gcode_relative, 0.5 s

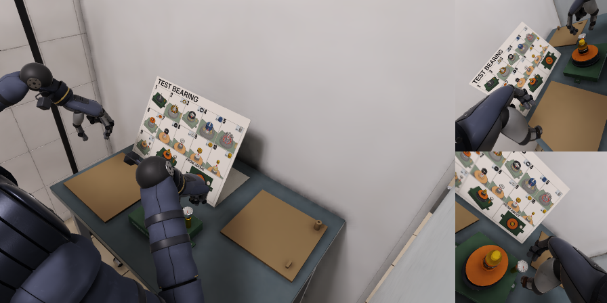R 448 -178 959, 0 0 -100, 99 -12 0, 39, tips 15 21 125, 24 76 125, 7 74 125, -10 42 57, -22 41 52. L 485 196 1012, 0 0 -100, -77 63 0, 43, tips 15 -18 124, 24 -76 125, 7 -75 125, -10 -40 66, -21 -39 59. Base. Camera 20 -510 1568, 70 37 -62, 51 -86 6

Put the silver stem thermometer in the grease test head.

T1 G91 G1 X-23.2 Y-36.3 Z65.9 A-0.1 B0.1 C23.9 S45.8
T1 M100 (ring) 0.1 -0.8 4.9
T1 M100 (little) 0.3 -0.6 3.9
T2 G91 G1 X0.0 Y0.0 Z0.0 A0.0 B0.0 C0.0 S42.6
